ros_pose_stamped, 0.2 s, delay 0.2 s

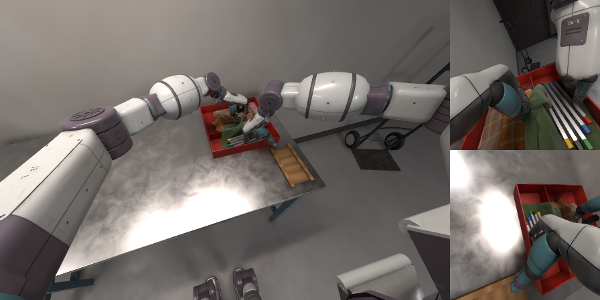R 572 -291 75, -32 -36 -88, 58 66 -48, 85, tips 21 -14 151, 21 129 153, 9 54 93. L 745 -254 81, -18 -16 -97, -14 98 -13, 0, tips 20 -48 151, 25 -66 153, 8 -56 79. Base. Head -14 54. Camera 163 -18 674, 56 -14 -81, -25 -97 0
right_pose: {position: {x: 0.5719, y: -0.2909, z: 0.0747}, orientation: {x: -0.342, y: -0.907, z: 0.230, w: 0.087}}
right_gripper: {position: 0.0853}
right_thumb: {thumb_x: 0.0211, thumb_y: -0.0141, thumb_z: 0.1515}
right_index: {index_x: 0.0214, index_y: 0.1292, index_z: 0.1526}
right_middle: {middle_x: 0.0085, middle_y: 0.0541, middle_z: 0.0930}
left_pose: {position: {x: 0.7455, y: -0.2539, z: 0.0809}, orientation: {x: 0.066, y: -0.991, z: 0.073, w: 0.095}}
left_gripper: {position: 0.0000}
left_thumb: {thumb_x: 0.0199, thumb_y: -0.0479, thumb_z: 0.1515}
left_index: {index_x: 0.0253, index_y: -0.0663, index_z: 0.1533}
left_middle: {middle_x: 0.0085, middle_y: -0.0558, middle_z: 0.0787}
base: {forward: 0.0000, left: 0.0000, turn_left: 0.000}
head: {pan: -0.250, tilt: 0.951}

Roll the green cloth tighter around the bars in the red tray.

right_pose: {position: {x: 0.5721, y: -0.2943, z: 0.0659}, orientation: {x: -0.342, y: -0.907, z: 0.230, w: 0.087}}
right_gripper: {position: 0.0849}
right_thumb: {thumb_x: 0.0211, thumb_y: -0.0142, thumb_z: 0.1514}
right_index: {index_x: 0.0211, index_y: 0.1287, index_z: 0.1525}
right_middle: {middle_x: 0.0085, middle_y: 0.0541, middle_z: 0.0931}
left_pose: {position: {x: 0.7457, y: -0.2540, z: 0.0809}, orientation: {x: 0.066, y: -0.991, z: 0.073, w: 0.095}}
left_thumb: {thumb_x: 0.0248, thumb_y: -0.0755, thumb_z: 0.1398}
left_index: {index_x: 0.0300, index_y: -0.0407, index_z: 0.1410}
base: {forward: 0.0000, left: 0.0001, turn_left: 0.000}
head: {pan: -0.248, tilt: 0.951}
